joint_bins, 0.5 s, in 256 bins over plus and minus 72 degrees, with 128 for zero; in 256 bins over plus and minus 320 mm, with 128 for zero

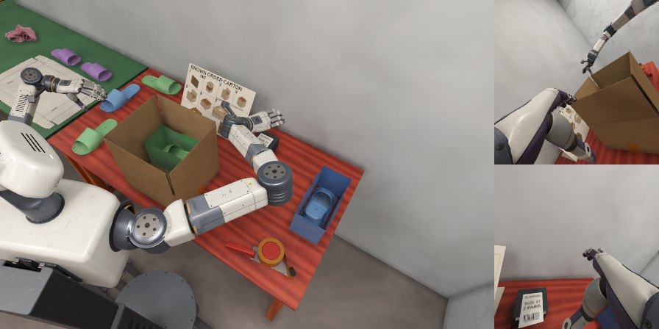R joints 99 61 -112 99 28 -74 117, 660 -440 327, 46 -13 -88, 49 -79 38, 96, tips 15 -36 106, 21 129 107, 4 130 108, -13 131 104, -31 125 83. L joints 54 37 -19 61 112 -93 -70, 619 263 363, 8 -56 -82, -11 81 -57, 96, tips 15 12 123, 21 -105 125, 4 -107 126, -12 -106 122, -28 -104 102. Torso joints 792. Base. Camera -180 -479 1200, 58 6 -81, 15 -99 3

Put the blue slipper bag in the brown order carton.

125 135 129 117 146 116 127 255 128 128 128 128 128 128 128 128 128 128 128 128 128 128 128 128 128 128 128 128 128 128 255 128 128 128 128 128 128 128 128 128 128 128 128 128 128 128 128 128 128 128
